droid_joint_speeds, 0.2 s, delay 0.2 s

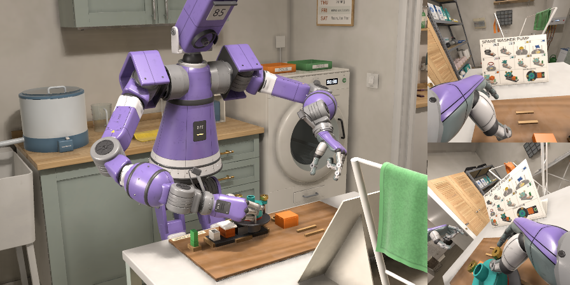R joints 47 43 -56 77 136 -39 -12, 483 -73 117, -26 90 -34, 96 28 0, 20, tips 15 23 124, 15 71 125, 6 44 74, -10 40 66. L joints 57 64 -58 116 45 -53 80, 483 194 165, 12 -45 -88, -97 -25 0, 45, tips 15 -6 125, 15 -88 126, 6 -44 74, -10 -40 66. Torso joints 535. Base. Camera 1665 -889 665, -84 49 -24, 51 86 -3

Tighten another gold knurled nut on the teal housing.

[0.43, -0.52, -0.07, -1.12, -0.04, -1.12, -0.42, 0.79, 0.000, 0.000, 0.000, 0.000, 0.000, 0.000, 0.000, 0.000, 0.000, 0.000, 0.000, 0.000, 0.00, 0.00, 0.00, 0.01, 0.00, 0.00, 0.00, 0.53, 0.000, 0.000, 0.000, 0.000, 0.000, 0.000, 0.000, 0.000, 0.000, 0.000, 0.000, 0.000, 0.000, 0.000, 0.000, 0.00]
